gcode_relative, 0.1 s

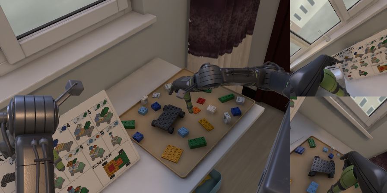R 443 -257 139, 9 -4 -100, 93 -36 10, 72, tips 15 -12 123, 16 105 124, 6 44 74, -10 40 66, -21 39 60. L 533 248 366, 0 0 -100, -100 0 0, 96, tips 15 12 123, 21 -106 124, 4 -106 125, -13 -107 122, -28 -104 102. Base. Camera 116 385 835, 45 -59 -67, -84 -53 -9

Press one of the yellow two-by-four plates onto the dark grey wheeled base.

T1 G91 G1 X-6.5 Y-0.5 Z-3.5 A0.8 B1.3 C-1.8 S71.4
